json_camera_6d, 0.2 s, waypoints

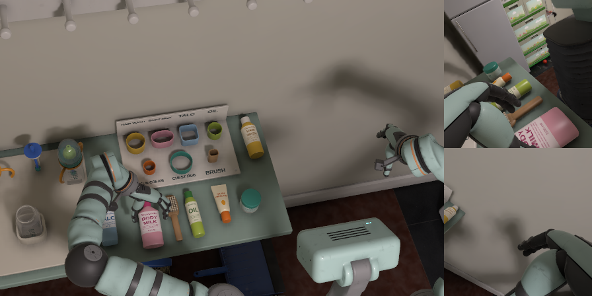R 373 13 1553, -11 48 87, 0 -88 48, 81, tips 13 -10 103, 18 89 104, 3 90 105. L -185 177 1738, -3 75 66, -97 13 -19, 65, tips 12 -1 105, 18 -78 106, 3 -78 105. Base. Camera 1682, 11 -48 -87
{"right": {"position": [0.373, 0.013, 1.553], "rotation": [-0.994, -0.048, -0.097, -0.004, -0.878, 0.479], "gripper": 0.081, "thumb": [0.013, -0.010, 0.103], "index": [0.018, 0.089, 0.104], "middle": [0.003, 0.090, 0.105]}, "left": {"position": [-0.185, 0.177, 1.738], "rotation": [0.224, 0.653, -0.724, -0.974, 0.127, -0.187], "gripper": 0.065, "thumb": [0.012, -0.001, 0.105], "index": [0.018, -0.078, 0.106], "middle": [0.003, -0.078, 0.105]}, "base": [0.000, 0.000, 0.000]}

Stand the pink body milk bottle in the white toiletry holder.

{"right": {"position": [0.373, 0.013, 1.553], "rotation": [-0.994, -0.048, -0.096, -0.004, -0.878, 0.479], "gripper": 0.081, "thumb": [0.013, -0.010, 0.103], "index": [0.018, 0.089, 0.104], "middle": [0.003, 0.090, 0.105]}, "left": {"position": [-0.185, 0.181, 1.744], "rotation": [0.224, 0.653, -0.723, -0.974, 0.127, -0.187], "gripper": 0.065, "thumb": [0.012, -0.001, 0.105], "index": [0.018, -0.078, 0.106], "middle": [0.004, -0.079, 0.105]}, "base": [0.000, 0.000, 0.000]}
